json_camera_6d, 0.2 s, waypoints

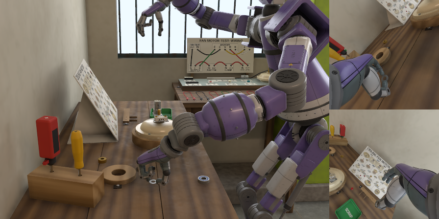R -59 -338 1509, -1 96 29, -94 8 -32, 62, tips 15 8 125, 24 86 126, 6 85 125, -10 40 66. L -35 216 993, -4 95 31, 90 17 -41, 9, tips 17 -29 107, 18 -63 108, 6 -45 65, -10 -42 58. Base. Camera 509, 1 -96 -29
{"right": {"position": [-0.059, -0.338, 1.509], "rotation": [0.327, 0.277, -0.903, -0.945, 0.084, -0.316], "gripper": 0.062, "thumb": [0.015, 0.008, 0.125], "index": [0.024, 0.086, 0.126], "middle": [0.006, 0.085, 0.125], "ring": [-0.010, 0.040, 0.066]}, "left": {"position": [-0.035, 0.216, 0.993], "rotation": [0.438, -0.262, 0.860, 0.898, 0.167, -0.407], "gripper": 0.009, "thumb": [0.017, -0.029, 0.107], "index": [0.018, -0.063, 0.108], "middle": [0.006, -0.045, 0.065], "ring": [-0.010, -0.042, 0.058]}, "base": [0.000, 0.000, 0.000]}

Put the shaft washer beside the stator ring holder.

{"right": {"position": [-0.059, -0.338, 1.509], "rotation": [0.327, 0.277, -0.903, -0.945, 0.084, -0.317], "gripper": 0.062, "thumb": [0.015, 0.008, 0.125], "index": [0.024, 0.086, 0.125], "middle": [0.006, 0.085, 0.125], "ring": [-0.010, 0.041, 0.065]}, "left": {"position": [-0.036, 0.231, 0.997], "rotation": [0.437, -0.256, 0.862, 0.899, 0.166, -0.406], "gripper": 0.000, "thumb": [0.017, -0.032, 0.105], "index": [0.019, -0.057, 0.106], "middle": [0.006, -0.045, 0.065], "ring": [-0.010, -0.042, 0.058]}, "base": [0.000, 0.000, 0.000]}
